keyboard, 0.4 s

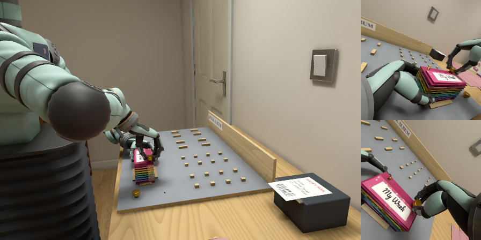R -107 298 686, -1 100 1, 97 1 23, 13, tips 12 26 104, 21 51 106, 5 52 105. L -143 347 780, 17 34 -92, -98 -1 -18, 58, tips 13 -4 104, 18 -74 105, 3 -74 105. Base. Camera 392, -1 27 96, 100 4 0

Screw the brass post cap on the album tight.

R> r1 w1 e4 x13 thumb 0 -2 0 index 0 1 0 L> x1
